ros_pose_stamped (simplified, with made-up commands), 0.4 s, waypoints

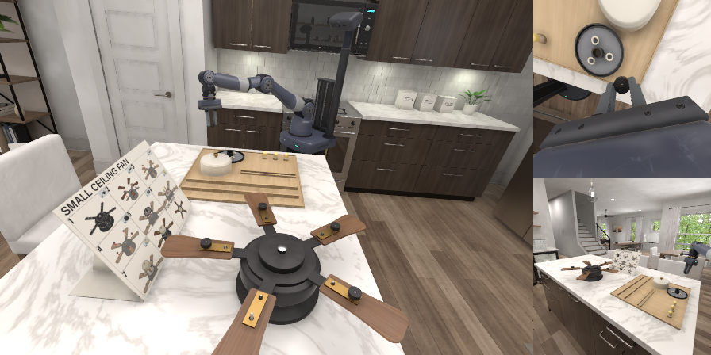R 718 -55 185, 0 17 -98, 99 -13 -2, 26. Base. Camera 1422 1131 614, -61 -64 -47, -75 66 7
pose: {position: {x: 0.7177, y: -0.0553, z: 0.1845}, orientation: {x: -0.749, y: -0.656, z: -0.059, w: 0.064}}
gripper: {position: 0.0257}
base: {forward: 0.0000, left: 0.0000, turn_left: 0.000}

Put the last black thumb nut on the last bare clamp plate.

pose: {position: {x: 0.7173, y: -0.0548, z: 0.1846}, orientation: {x: -0.750, y: -0.656, z: -0.059, w: 0.064}}
gripper: {position: 0.0159}
base: {forward: -0.0799, left: 0.0770, turn_left: -0.031}
